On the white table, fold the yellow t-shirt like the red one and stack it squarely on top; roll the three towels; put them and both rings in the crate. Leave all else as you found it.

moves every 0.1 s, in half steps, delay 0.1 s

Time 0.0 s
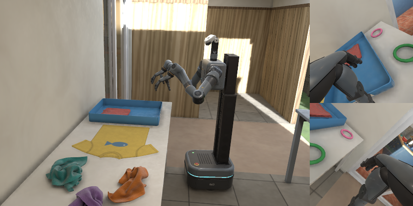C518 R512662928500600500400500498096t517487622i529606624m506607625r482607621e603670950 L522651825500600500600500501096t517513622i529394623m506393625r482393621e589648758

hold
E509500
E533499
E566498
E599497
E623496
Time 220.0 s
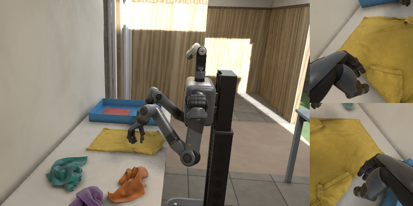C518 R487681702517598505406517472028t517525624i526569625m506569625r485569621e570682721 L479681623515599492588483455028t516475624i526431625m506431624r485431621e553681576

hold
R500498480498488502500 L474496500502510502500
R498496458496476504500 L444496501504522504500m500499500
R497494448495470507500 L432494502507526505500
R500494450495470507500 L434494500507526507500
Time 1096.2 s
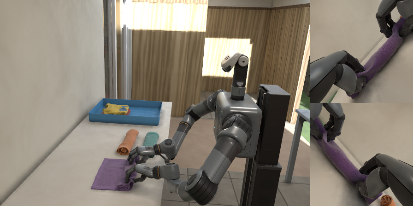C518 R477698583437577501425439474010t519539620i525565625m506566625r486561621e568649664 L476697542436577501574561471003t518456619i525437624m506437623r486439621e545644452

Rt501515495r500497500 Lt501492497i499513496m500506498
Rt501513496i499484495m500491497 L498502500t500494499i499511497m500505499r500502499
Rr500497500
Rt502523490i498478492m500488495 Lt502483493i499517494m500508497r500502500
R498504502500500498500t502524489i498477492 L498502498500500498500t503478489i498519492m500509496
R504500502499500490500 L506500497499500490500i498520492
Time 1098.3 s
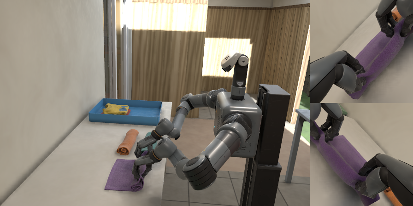C518 R490689582493600500403493475009t518536623i525562625m506562625r487555621e559631669 L489688540493600500595507469001t518458621i525439624m506442624r487446621e541624447

R486490502499502474500 L486490502499500474500
R486490500499500474500e470470487 L484490502499502476500
R480494500499500474500 L478494500499502474500i498520492
R472498503499502472500i498478491 L470500501499500472500
R468500503499502472500m500489496 L466502504499500472500
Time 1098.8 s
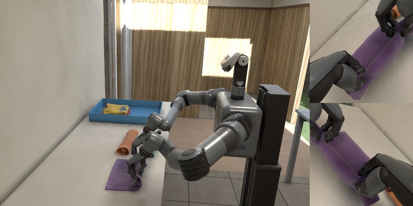C518 R487687582516599500404516476009t518535623i525561625m506561624r487555621e551624665 L485686541517599499594484468001t518459621i525440624m506442623r487446621e535618450

R468500503497500472500i498478491 L466502504499502472500t504474487
R468500501497500472500r500498500 L468500501499502472500
R470502501499502472500t503533484i498478491 L468502501497500472500r500501500
R470508503499502472500m500489496 L468510503497500472500
R470516503497500472500 L468516503499500474500m500509497
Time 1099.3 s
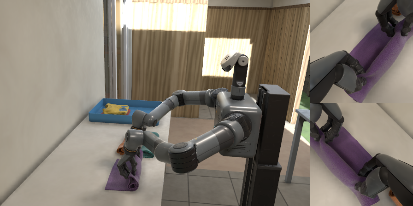C518 R480687583539592498410537477009t518534623i525560625m506560624r487554621e542622657 L478686541539592498587462468001t518459621i525440624m506442623r487446621e527617459

R470520503497500472500 L470518503499500474500
R472520503499500472500t504535484i498478491 L470520501499500472500i498520492
R472520503499500472500r500499500 L470522501497502472500t504472486
R474520503499500474500 L472520503497502474500
R482512502498500484500t504536483m500489496r500499500 L482512502498500484500r500501500
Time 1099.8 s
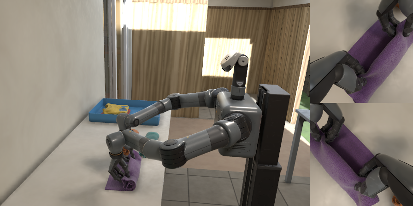C518 R472692583564577496425561477009t518533624i525558625m506559624r487553621e534624643 L469691542564577496572438468001t517460622i525441624m506443624r487447621e520621473

Rr500499500
Lm500509496
R502498500t504537483i498478491r500499500
Li498520492
Rr500499500
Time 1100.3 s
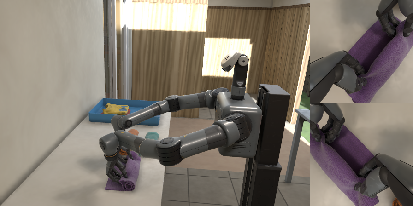C518 R470693584569572496429566476009t518533624i524558625m506558624r487552621e531625637 L468692542569572496567433468001t517460622i525441624m506443624r487448621e518622478

R500500500500500498500t504538482m500489495
Rr500499500
L500500500
Rr500499500
hold
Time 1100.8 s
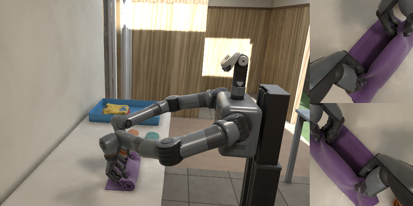C518 R470693584569572496429567477009t518532624i524558625m506558624r487551621e531625637 L467692542569572496567433469001t517460622i525442625m506444624r487448621e518622478

hold
R508500499498500486500 L508500499500500486500
R516500498499500472500 L516500498499500472500
R516502498498500466500 L516500498499500468500
R516502498497498468500 L514500498499500470500t504471485
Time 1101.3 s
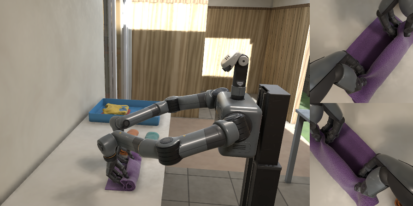C518 R472693583576565495436573477009t518532624i524557625m506558624r487551621e530625633 L469692542576565495560427469001t517460622i525442625m506444624r487448621e517623482

R512500499498498480500 L510500499498500480500
R506498499
hold
hold
hold
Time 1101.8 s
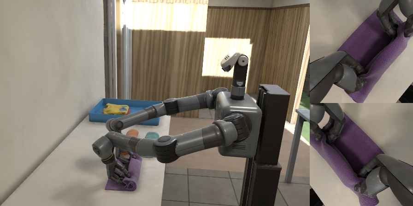C518 R474692583585553495447581475009t517532624i524557625m506557624r487551621e528626625 L472692542585553495549418470001t517460622i525442624m506444624r487448621e516624488

R500502500501500510500 L500502500501500512500e501490476
R500504502502500522500e517494561 L502504500503500524500
R504502502503500528500 L504502500501500528500
R504502500501500528500i498478490 L506504499501500528500
R502504500501500528500 L502504500503500528500
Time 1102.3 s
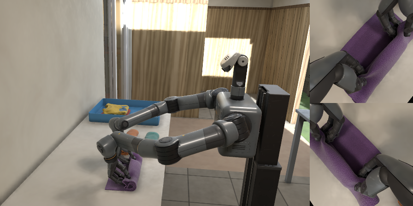C518 R474693583577564496437574477009t517532624i524557625m506558624r487551621e530625635 L471693542577564495560426469001t517460622i525442625m506444624r487448621e517622480

R500504500501500528500t504538483i498478490 L500506500503500526500t504471486
R500502500501500526500t503530488i499483493m500491496r500501500 L500502500503500524500t503478491i499516494m500507497r500499500
R498498500500500522500t501514496i499493497m500497498r500505500 L500498500500500522500t501494498i500506498m500501499r500495500
R496494502500500522500t499502499i500500499m500501499r499508499 L496496500500500522500t500505501i500500499m500497500r499493500
R494496503502500522500t499501499m500500499 L494496501502500522500t499507501i500499499m500497500r499493500
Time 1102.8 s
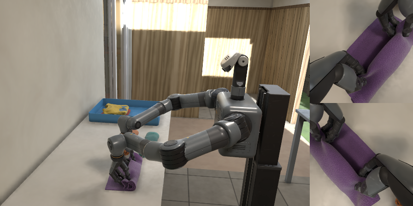C518 R473694583559581497421557477010t518533624i525560626m506560625r487554622e535625646 L471694542559581496576443468002t517460622i525441625m506443624r487446621e521621470

R492498503503500524500t499497499i500503498m500503499r499509499 L494498501503500526500t500510501i500496499m500494500r499493500
R492500501501500528500t499501499i500500498m500500499r500504500 L494500499501500528500i500497500m500496500r500496500
R494500501501500530500t500496499i501506499m500505499r499506500e517496526 L494500499501500528500t500511500i501494500m500494500r499493500
R494500501501502530500t500498499i500504499r500503500 L494498501501500528500t500506500i500497500m500497500r500496500
R492498503501500530500t500492499i501509499m500509499r499507500 L492500501501500532500t500510500i501492500m500493500r499492500e514498478
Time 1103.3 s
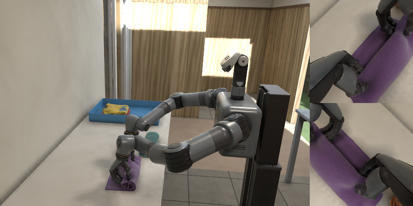C518 R471694584538593498410536478019t516529623i525564624m506564625r486564621e540624653 L468693542538592497587463467020t517472623i525436624m506436624r486436621e525620463

R492498501503500528500t500492500i501506501m500507500r499506500 L492500503503500530500t500508500m500494500
R494498501502500520500t500493500i500504501m500504500 L494498501502500520500t500505500
Rt500498501i500500501m500500501 Lt499501500
Rt500501500
Lt499498500
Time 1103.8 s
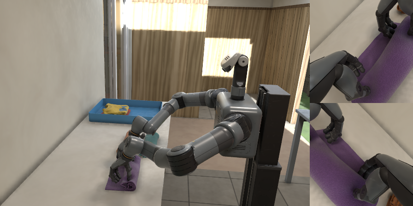C518 R469694584518598499404518478036t517520623i526572624m506572624r485572621e543626657 L466693543518598499593482467037t517482623i526429624m506429624r485429621e527621459

Rt500502500 Lt500498500
Lt500497500
R500498500t500500501i500501500m500501500r500501500 L502498500t500499500i500499500m500499500r500499500
R500488500500498502500t500499500 L504488500500498502500
R502476500501496506500t500498500i500502500m500502500r500502500 L506476499501496506500t500501500i500498500m500498500r500498500
R504470500501496508500 L508472499501496508500
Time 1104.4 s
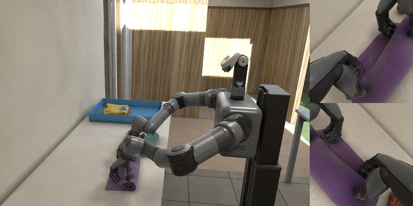C518 R469693584518598499404517478034t517521624i526572625m506572625r485572621e543625658 L466692542518598499593482467035t517479623i526428624m506428624r485428621e528620459

R504470498501496506500t500498500i500502500m500502500r500502500 L508472499501496506500t500502500i500498500m500498500r500498500
R502472498501496506500 L506470499501496506500r500498500
R504476498501496508500t500498500i500502500m500502500r500502500 L510474499499498508500t500503500i500497500m500497500r500497500
R522486500500498518500t500495500i500505500m500505500r500505500 L526486497498498518500t500505500i500495500m500495500r500495500
R542496499501500528500t500498500i500502500m500502500r500502500 L544496495501500528500t500503500i500497500m500497500r500497500
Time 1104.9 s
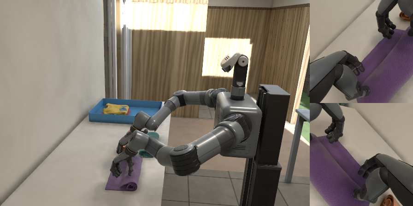C518 R469686583511599500404511474039t516519623i526575625m506575625r485575621e545623660 L468685542511599500595489470040t516481623i526425624m506425624r485425621e530618456

R556502496501500532500t500493500i501506500m500506500r499506500e546524533 L556502496501500532500t500507500i501494500m500493500r499493500
R554504494500500534500t500498500i500502500m500502500r500502500e543526525 L554504496500500532500t500503500i500498500m500498500r500498500
R536512496500500534500t500493500i501507500m500507500r499507500 L536510498500500534500t500507500i501493500m500493500r499493500
R518520498501500532500t500498500i500501500m500501500r500502500 L518518500502502534500t500502500i500498500m500499500r500499500
R510524499501500532500t500493500i501506500m500506500r499506500 L510522501501500532500t500507500i501494500m500494500r499494500
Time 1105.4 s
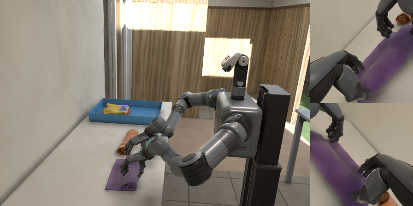C518 R479685583482598500405482474052t516513624i527581625m506581625r484581621e556629668 L479685541482598500594517471054t516488623i527418624m506418624r484418621e538624449

R510524499500500532500t500498500i500501500m500502500r500501500 L510522499500500532500t500502500i500499500m500499500r500499500
R512522501501500532500t500493500i501507500m500507500r499506500 L512520501500500532500t501507500i501494500m500493500r499493500e514534502
R512522501501500532500t501498500i500502500m500502500r500502500 L510520501501500530500t501502500i500498500m500498500r500498500
R508522499500500522500t501496500i500504500m500504500r500504500 L506520501500502522500t500503500i500497500m500497500r500497500
R502522500499498510500t501500500i500500499m500500499r500501500 L504522500499502510500t500499500i500501500m500501500r500501500
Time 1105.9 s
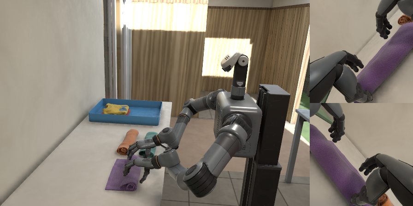C518 R481691582454589501414456474066t516506624i527588625m506588625r484588621e565641668 L480690541454589501585544471068t517495624i527412624m506411624r484411621e543634448

R500518500500498504500i500499500 L502520500501500506500
R500516500500500504500t500503500i500497500m500497500r500497500 L500518500t500497500i500504500m500503500r500502500
R500512500500500500500t500504500i500497500m500499500r501493500 L498512498500500500500t500496500m500501500r501507500
R496512500500500496500t500512500i499493500m500497500r501493500 L494512499500500496500t501488500i499508500m500504500r501507500
R490512501499500494500t502525497i499485499m500492499r501494500 L490514499499500494500t502477498i499513499m500507499r501506500
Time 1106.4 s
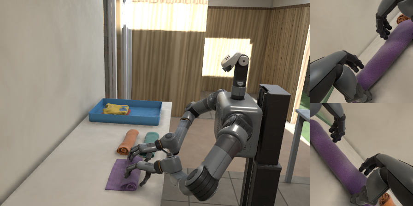C518 R482694582449586501417451474062t516508624i527586625m506587625r484586621e567644667 L481693541449586501582549471062t516493623i527415624m506413624r484414621e544637449

R490510501499502492500t503536492i498479497m500488498r500496500 L488512499499500494500t502475496i499515499m500509499r500505500
R492506501499500492500t503531491i498480496m500486498r501493500 L492506501501500494500t503471492i499519497m500513498r501507500
R496502502501500492500t502519494i499484497m500487499r501489500e488490499 L496502500501500492500t502478493i499517497m500513498r501509500
R496504502501500492500t500505500i499490499r501489500e486488500 L496504498499500490500t501488497m500510499r501510500
R494506503499500492500t500500501i499492499r501491500 L494504499499500492500t500498500i499508499m500506500r501509500
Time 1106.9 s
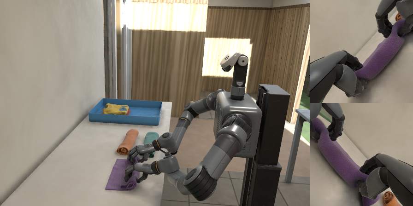C518 R480696582454589501414456474012t519541618i525568623m506572623r485575621e565643666 L479696541455589501585544471015t518461619i525432623m506427623r485425621e543637450

R494508505500500500500t500499501m500495500r501493500 L494504499500500500500t499503502i500505500m500503501r501507500
R496508504501502510500t500502500i499492499r501494500 L496506498499500510500t499499500i499507499m500504500r500505499
R496510502502502516500t500508498i499490498m500495500 L498506500500500518500t501489497i499512497m500507499r500504499
R496510504502500520500t501513496i499487497m500494499r500497500 L496506500500500522500t502482493i499515496m500508498r500503500e503514506
R494512505501500526500t502520491i499483494m500491497r500497500 L494508499501498526500t502477490i499517494m500509497r500503500
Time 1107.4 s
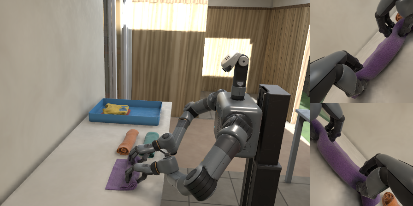C518 R479697582451587501416452474011t518538620i525564624m506566624r486563621e565645666 L479696541451587501583547471014t518464621i525435624m506433624r486435621e544638450

R494512505501500528500t502521491i498481494m500490497r500497500 L496508498499498528500i499518494m500509497r500503500
R496510504502500518500t502519491r500497500 L500508498500500518500t502479491
Rt502517492i499482494 Lt502479491i498519494m500510497r500503499
Rt502515494i499483495m500491497r500497499 L496504498r500504499
Rt501511496i499485496m500492498
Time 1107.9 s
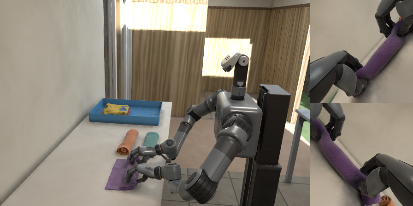C518 R479697582436577501426439473006t518542620i525564624m506565624r486560622e568649664 L478697542437577502574561471010t518461620i525435624m506434624r486437622e545642452

Rt501513495i499484495r500497500 Li498520493m500511496r500504499
Rt503521490i498479492m500489496r500497500 Lt503477490i498521492
R498508504500502498500t503523489m500488495 L498504498
R502506504499502490500i498478492 L504500498499500490500m500511496r500504500
R508502503500500480500t503523489 L510498497498500480500
R514500500501500474500e489476511 L514496496497500476500
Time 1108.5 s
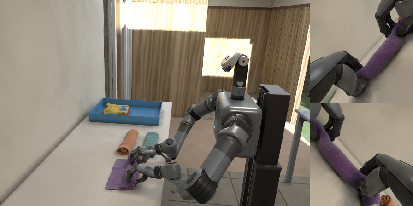C518 R479697582439579501423441474005t518542620i525563625m506563625r486558621e568649665 L478696542440580502577557471010t518461621i525435625m506435625r486439622e545641451

R518500500501500474500t503524488i498477491m500488495r500498500 L516494496499498476500t502476489i498522492m500511496
R518498500501500474500r500497500 L516494496499498476500
R516498500499500474500 L516494496499500474500m500511496
R516492502499502472500r500498499 L514488496499500474500t503474488r500503499
R516484500501502472500 L513480494499500474500m500511496e491464491
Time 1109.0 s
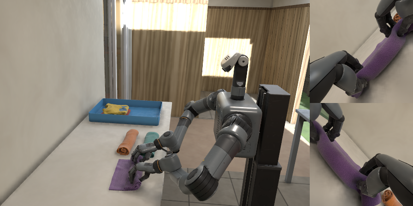C518 R484695582459591500412460474005t518541621i525562625m506563624r487556622e566643667 L483695541460592501587539471010t518462621i525436625m506436624r486440622e544636449

R518480500501502474500m500488496 L514476496497500474500i498521492r500503499e489460489
R518478500499500474500 L514476496497500474500e489462493
R516476500499500474500t503526487i498478491r500499500 L516476496499500476500i498521492r500503499
R512476501501502474500 L514476496499500476500t503472487
R502482500501502474500m500488495 L502482496497502474500m500510496
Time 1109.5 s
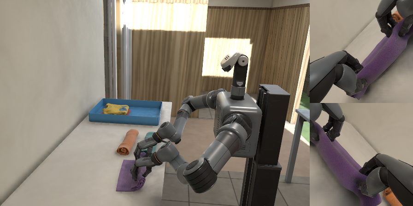C518 R489690581482598500405482475005t518540621i525561625m506562625r487555621e562635669 L488690541482598501594518470010t518463622i525437624m506437624r486441622e542627447

R492486501499502474500r500499500 L488486497497502474500m500510496
R484488504499500474500e471466493 L482490500499500474500i498521492
R484488504499500474500e471466491 L482490500499500474500t503471486m500510496r500503500
R484488504499502476500 L482490500499502474500
R484490502499502476500r500499500 L482490498499502474500t503470486m500510496
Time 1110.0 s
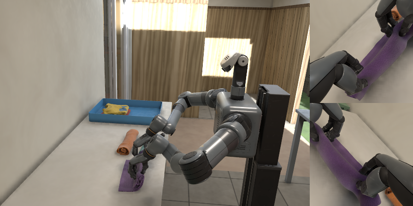C518 R487687582505600499403505476005t517540622i525560625m506561625r487555621e555627667 L486687541505600500595495469009t518464622i525439624m506438624r487443622e538620448

R476494503499502474500i498479491 L474494499497500474500r500502499
R466498506499500472500t504528486 L464498502497500472500m500510496
R460500506499500472500 L458500503499502472500t503469485i498520492
R460498506499502472500 L458500503499502472500
R462498504499502472500 L462500500497500472500r500502500e466492540
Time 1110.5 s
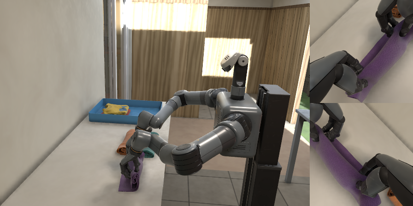C518 R480687582529596498407528477005t517539622i525560625m506561624r487554621e547623662 L478686541530595499590472468009t518465623i525440624m506440624r487444621e531616454

R464500504499500472500 L462502500497500472500e466490542
R466506506499500474500 L466508502499502474500t503468485e470498541
R470512505500500478500 L470514501500502478500e474508541
R472516505498502480500 L472516499498500480500e478514541
R474518505498502478500 L474516499498500480500e477514545
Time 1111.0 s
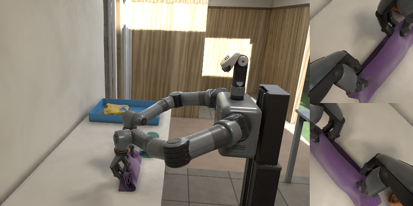C518 R472688583551586497416549477005t517539622i525560625m506560624r487554621e538622651 L470688542551586498581451468009t518465623i525440624m506440624r487444621e523616465

R474518505500500478500 L474516501498502478500
R474516503500500480500 L472516501498502478500i498520492
R474516505500500480500 L472518501498500478500
R476516505500500480500 L476516501498500480500
R486510504499500488500 L486510500499502488500m500509496
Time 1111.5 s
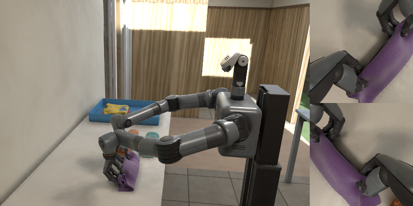C518 R466693584567574496427564477005t517539622i525559625m506560624r487554621e531624637 L463692543567574496570436468009t518466623i525441624m506440624r487445621e517620478

Lt503467484
hold
hold
hold
R506500501501500494500 L508500497499500494500
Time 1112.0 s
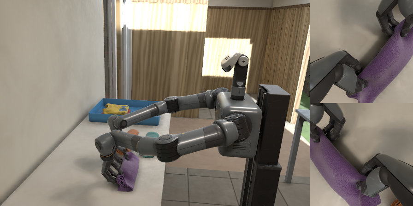C518 R465693584569572495429567477005t517538622i525559625m506560624r487554621e529625631 L462692543569572496567433468009t518466623i525441624m506440623r487445621e516621483

R514498500501500488500 L516498496499500488500
R518496498498500486500 L520496496498500486500m500509497
R520496500498500486500 L520496496498500486500
R520498500499498490500 L520498496499500488500
R518500500499498492500 L518500496499502492500t504466484
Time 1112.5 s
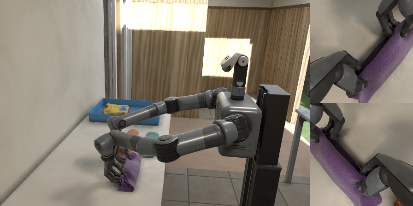C518 R469692583576565495436573476005t517538622i525559624m506560624r487554621e529625630 L467692543576565496561427469009t518466623i525441624m506441624r487445621e516622484

R518500500501500494500i498480492 L518502496499502494500
R518502500501500494500 L518502496499500494500m500509497r500502500
R518502500r500499500 L518500496499500494500
R518502500500500496500t504530485i498480491m500489496 L518500496499500494500
R518502502499500494500 L518502496499500494500r500501499
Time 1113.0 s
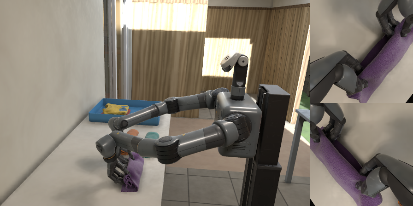C518 R474693583579561495439576476005t517538622i525559625m506560624r487553621e529626632 L471692542579561495557424469009t518467623i525441624m506441624r487446622e516622482

R516502500499500494500e501496506 L516502496
R510500501t504531485 L512500497498500496500
Li498519492
hold
hold
